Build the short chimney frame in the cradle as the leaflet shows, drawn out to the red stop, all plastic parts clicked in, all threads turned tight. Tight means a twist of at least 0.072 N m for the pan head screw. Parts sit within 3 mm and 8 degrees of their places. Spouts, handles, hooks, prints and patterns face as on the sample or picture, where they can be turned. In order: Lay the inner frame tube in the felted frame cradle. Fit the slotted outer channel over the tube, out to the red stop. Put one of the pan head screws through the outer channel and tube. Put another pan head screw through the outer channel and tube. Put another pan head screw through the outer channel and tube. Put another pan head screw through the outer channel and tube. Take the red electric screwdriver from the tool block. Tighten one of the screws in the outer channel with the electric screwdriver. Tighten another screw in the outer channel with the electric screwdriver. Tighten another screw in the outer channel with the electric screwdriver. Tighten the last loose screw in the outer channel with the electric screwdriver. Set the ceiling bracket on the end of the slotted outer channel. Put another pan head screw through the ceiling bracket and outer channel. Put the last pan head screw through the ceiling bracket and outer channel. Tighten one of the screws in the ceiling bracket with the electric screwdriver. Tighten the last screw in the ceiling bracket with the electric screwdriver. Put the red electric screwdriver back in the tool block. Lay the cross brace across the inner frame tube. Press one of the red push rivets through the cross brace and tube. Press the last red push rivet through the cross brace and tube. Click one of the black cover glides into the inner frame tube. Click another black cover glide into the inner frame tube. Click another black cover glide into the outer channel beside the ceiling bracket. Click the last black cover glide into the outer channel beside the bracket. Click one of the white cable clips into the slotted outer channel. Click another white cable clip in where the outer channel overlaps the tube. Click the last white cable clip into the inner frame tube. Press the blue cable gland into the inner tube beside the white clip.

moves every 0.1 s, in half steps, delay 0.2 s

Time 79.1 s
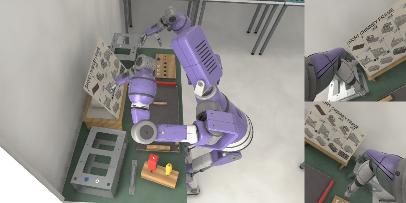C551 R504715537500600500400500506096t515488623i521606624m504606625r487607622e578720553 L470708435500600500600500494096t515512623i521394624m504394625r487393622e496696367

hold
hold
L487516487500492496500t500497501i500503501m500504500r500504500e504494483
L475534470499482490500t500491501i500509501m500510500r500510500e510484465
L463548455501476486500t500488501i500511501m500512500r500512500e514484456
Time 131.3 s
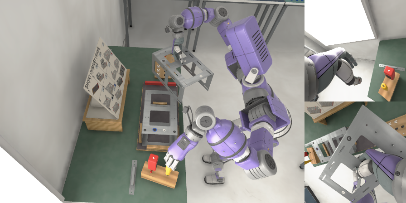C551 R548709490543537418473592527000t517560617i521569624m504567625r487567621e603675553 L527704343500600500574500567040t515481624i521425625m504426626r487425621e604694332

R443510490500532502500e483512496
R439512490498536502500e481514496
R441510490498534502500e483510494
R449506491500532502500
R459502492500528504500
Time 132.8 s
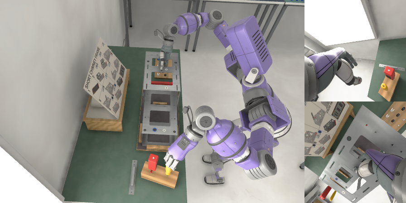C551 R519718484491535407489593536000t517560617i521569624m504567625r487567621e596679550 L527704343500600500574500567040t515481624i521425625m504426626r487425621e604694332

hold
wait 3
R502494500
hold
hold
hold
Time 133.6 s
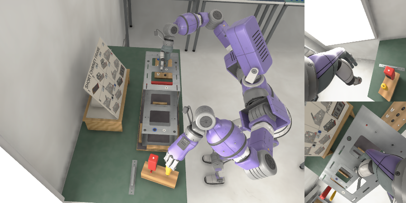C551 R519718484491536407489593536000t517560617i521569624m504567625r487567621e596679550 L527704343500600500574500567040t515481624i521425625m504426626r487425621e604694332

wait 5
R504506504502502498500
R507518505504502496500
R504522504
R502520502
R502524500
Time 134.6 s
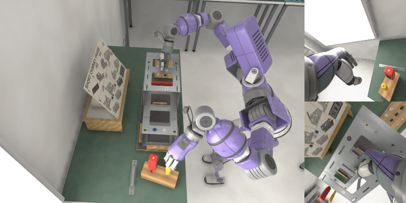C551 R520722485491537407491592537000t517560617i521569624m504567625r487567621e596680551 L527704343500600500574500567040t515481624i521425625m504426626r487425621e604694332

R502532500
R500544502
R500558502
R502566502
R502564500i499473489r501494498
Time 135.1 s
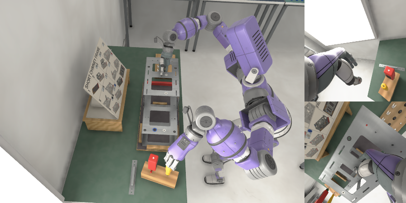C551 R520734485491537407491592537000t517560617i521569624m504567625r487567621e594684552 L527704343500600500574500567040t515481624i521425625m504426626r487425621e604694332

R502560500
R502554500
R502546502
R502534502
R502528500
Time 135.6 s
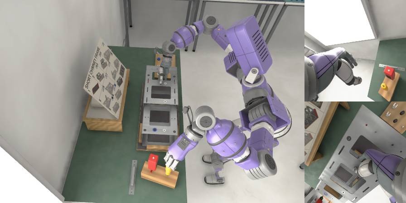C551 R520751485491536407491592537000t517560617i522569624m504567625r487567621e592690553 L527704343500600500574500567040t515481624i521425625m504426626r487425621e604694332

R502524500
R502520500
R500518502
R500510504
R501504508
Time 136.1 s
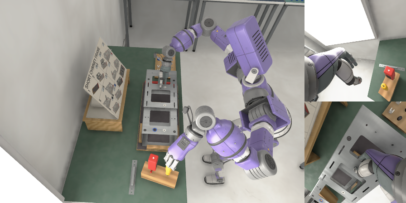C551 R520758485491536407491592537000t517560617i522569624m504567625r487567621e590693553 L527704343500600500574500567040t515481624i521425625m504426626r487425621e604694332

R501500510
R503498508
R503498506
hold
hold
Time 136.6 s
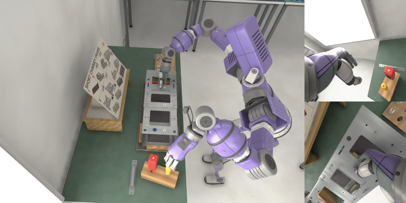C551 R520759486491536407491592537000t517560617i522569624m504567625r487566621e591694553 L527704343500600500574500567040t515481624i521425625m504426626r487425621e604694332

hold
R504498504
R506498503
R508498503
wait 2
R502498502
R500498502
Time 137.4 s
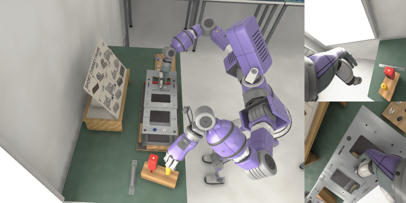C551 R521760486491536407491592537000t517560617i522569624m504567625r488566621e591694554 L527704343500600500574500567040t515481624i521425625m504426626r487425621e604694332

R498498502
hold
hold
R500496502
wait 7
Rt500519487i498474490m500488495r501495499
R500500500500500500500t500509494i499487496m500494498r501497499
Rt500499500i501500500m501500500r499500500
Ri500501500m500501500r500501500
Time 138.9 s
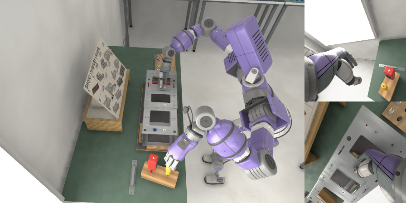C551 R520759486491536407491592537000t517560617i522569624m504567625r488567621e591694554 L527704343500600500574500567040t515481624i521425625m504426626r487425621e604694332

Rt500498500i500501500m500502500r500502500
R502500500i500501500m500502500r500502500
Rt500497501i500502500m500503500r500503500
Rt498477505i500510500m500508500r500508500
Rt498467506i499515500m500509500r500510500
Rt498470505i499511500m500506500r500506500
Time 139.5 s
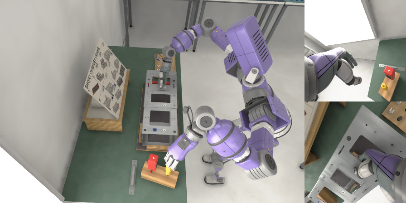C551 R521759486491536407491592537006t517552619i522575625m504573625r487572622e591694554 L527704343500600500574500567040t515481624i521425625m504426626r487425621e604694332

Rt499482502i499502500m500501500r500501500
Rt499491501i499496500m500498500r500497500
Ri500495501m500496500
Ri500495501
Ri500496500
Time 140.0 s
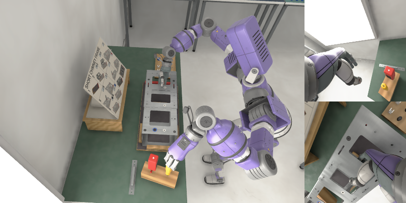C551 R521759486491536407491592537043t515521624i521582625m504576625r487576622e591694554 L527704343500600500574500567040t515481624i521425625m504426626r487425621e604694332

Ri500495500
Ri500496500
Ri500497500
R501500508506500495500
R500502518513502491500
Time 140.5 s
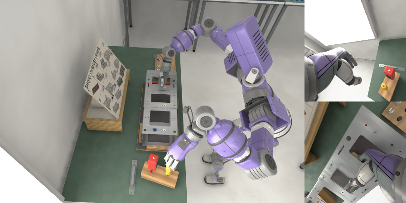C551 R521759486491536407491592537040t515520624i521575626m504575625r487575622e591694554 L527704343500600500574500567040t515481624i521425625m504426626r487425621e604694332

R500504524521502486500
R501502526526500483500
R500500524531500487500e483482476
R500498518535500492500e486484477
R499498510534500497500e486486477
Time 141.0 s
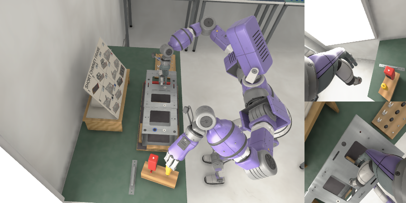C551 R521761493496556417502583556039t515520624i521575625m504575625r487575622e588689548 L527704343500600500574500567040t515481624i521425625m504426626r487425621e604694332

R499496508532500499500e488484477
R501488506524500500500e493492487
R500470504512500499500e502494498
R500460504504500500500
R500456504
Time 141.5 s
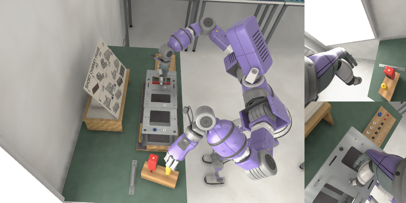C551 R521758496497574433504567574039t515520624i521575625m504575625r487575622e586686544 L527704343500600500574500567040t515481624i521425625m504426626r487425621e604694332

R500452502
R500446502
R500444500
R500452500
R500470500
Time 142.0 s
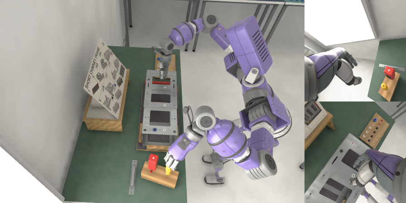C551 R521744497496574433504567574039t515520624i521575625m504575625r487575622e588680544 L527704343500600500574500567040t515481624i521425625m504426626r487425621e604694332

R500486500
hold
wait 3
R498502500
hold
hold
